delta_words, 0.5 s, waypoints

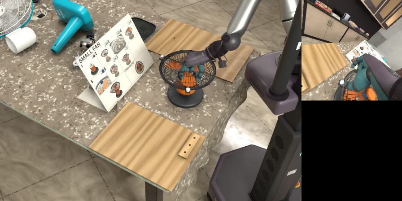R 155 1117 1158, -16 99 0, -98 -16 7, 31, tips 15 15 124, 15 78 126, 6 43 74, -10 40 66, -21 39 59. Base. Camera 1391, 0 74 68, 100 1 0

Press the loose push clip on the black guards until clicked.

R right 1 down 74 away 14 tipright 9 close 16t501511499i501484499m500500499r500500499l500500500 B500500500
